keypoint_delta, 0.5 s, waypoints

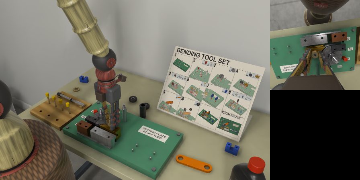R -114 660 769, 0 100 0, -78 0 62, 26. Base. Camera 754, -2 55 83, 100 3 0

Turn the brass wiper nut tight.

R500500500511501490488501509 B500500500
